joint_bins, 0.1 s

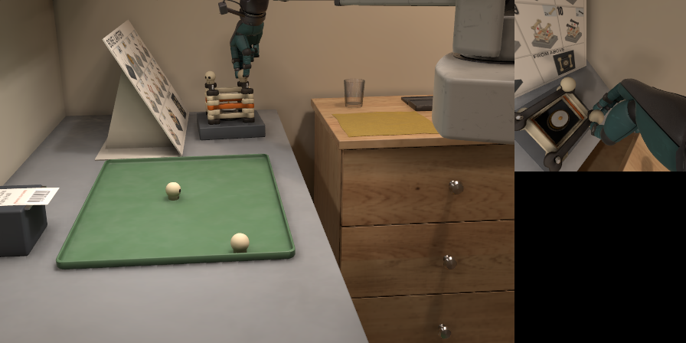R joints 30 88 190 -6 -64 18, 688 -363 140, -15 18 -97, 68 -70 -23, 20, tips 14 29 121, 24 64 123, 7 64 123, -8 29 65, -17 31 57. Torso joints 709. Base. Camera -8 1170 431, 38 -87 -31, -92 -39 -2

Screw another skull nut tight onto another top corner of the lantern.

124 128 134 112 113 179 14 128 128 128 128 128 128 128 128 128 128 128 128 128 128 128 128 128 128 128
